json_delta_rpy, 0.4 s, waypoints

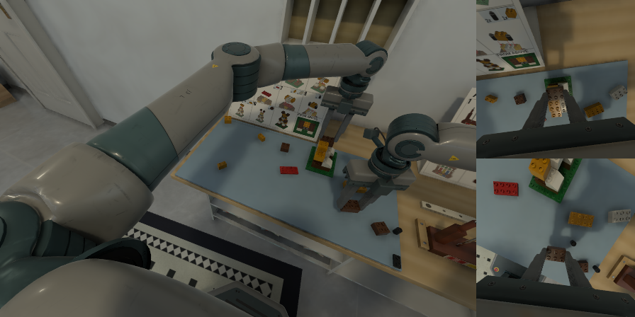R 509 -142 66, 0 0 -100, 33 -94 0, 46. L 726 -34 111, 0 0 -100, 1 -100 0, 39. Camera 127 32 573, 59 29 -75, 43 -90 0

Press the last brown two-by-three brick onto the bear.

{"right": {"position": {"x": 65.7, "y": 46.0, "z": 32.3}, "rotation": {"roll": 0.3, "pitch": -0.3, "yaw": -8.4}, "grip": 0.28}, "left": {"position": {"x": -5.4, "y": 94.7, "z": 21.3}, "rotation": {"roll": 0.0, "pitch": 0.3, "yaw": 22.4}}}
